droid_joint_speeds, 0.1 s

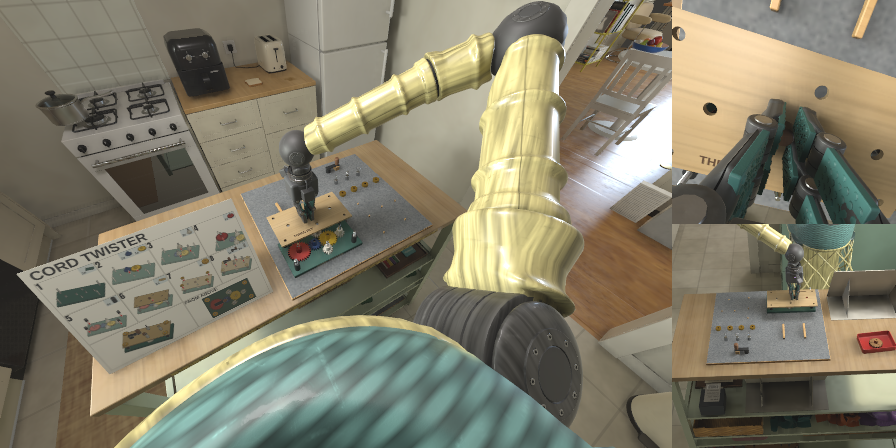R joints 127 55 40 125 -83 -63 66, 594 -277 1027, 1 0 -100, -10 -99 0, 10. Torso joints 750. Base. Head -36 50. Camera 113 -46 1594, 52 -38 -76, -59 -81 0

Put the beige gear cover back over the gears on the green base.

[0.11, 0.16, -0.08, 0.36, -0.17, -0.04, 0.24, 1.00, 0.006, 0.000, 0.000, 0.00, 0.00, 0.00]
